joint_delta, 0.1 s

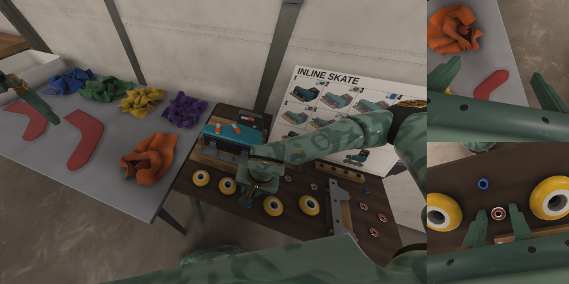R joints 83 44 -107 134 -148 95 -84, 313 -161 812, 1 -1 -100, 49 87 -1, 35. L joints 146 66 -116 118 155 -121 117, 398 320 1109, 0 0 -100, -45 89 0, 110. Torso joints 289. Base. Camera 159 -12 1316, 60 -10 -80, -16 -99 0

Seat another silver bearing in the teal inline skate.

R499505502502501495499465 B500500500
